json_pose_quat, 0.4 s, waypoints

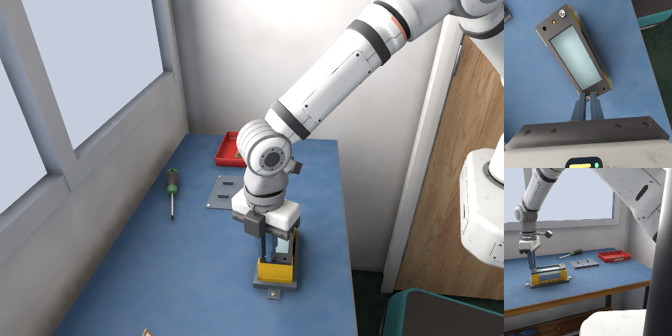R 510 417 882, -1 -1 -100, -99 14 0, 8. Camera 318 852 1371, 38 -76 -54, -90 -43 -3
{"arm": {"position": [0.510, 0.417, 0.882], "rotation": [0.005, 0.658, -0.753, 0.001], "gripper": 0.008}}

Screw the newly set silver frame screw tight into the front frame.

{"arm": {"position": [0.510, 0.417, 0.883], "rotation": [0.005, 0.687, -0.726, 0.003], "gripper": 0.023}}
